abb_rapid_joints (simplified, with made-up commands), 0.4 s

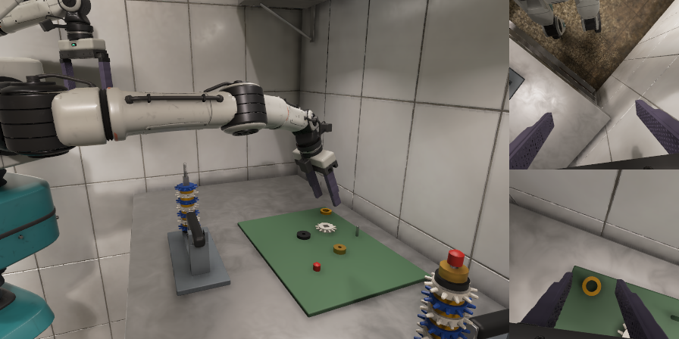R joints 91 44 -111 42 90 -57 -142, 666 -540 912, 34 -24 -91, -58 -82 0, 67. L joints 126 26 -94 87 122 -103 64, 428 107 1200, 0 0 -100, 0 100 0, 128. Torso joints 390. Base. Camera -247 -697 1272, 88 38 -29, 39 -92 -1
T_ROB_R: MoveAbsJ [90.7,43.8,-110.5,42.5,90.2,-57.0,-141.9], v10, fine, tool0;
T_ROB_R: g_MoveTo 67.1;
T_ROB_L: MoveAbsJ [126.0,26.1,-94.2,87.4,122.0,-102.8,63.8], v10, fine, tool0;
T_ROB_L: g_MoveTo 128.0;
Set_torso [389.8];
Set_base [0.0,0.0,0.0];

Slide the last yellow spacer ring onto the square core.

T_ROB_R: MoveAbsJ [89.9,43.1,-110.2,41.1,90.4,-56.1,-142.5], v20, fine, tool0;
T_ROB_L: MoveAbsJ [125.9,26.1,-94.2,87.3,122.0,-102.8,63.8], v10, fine, tool0;
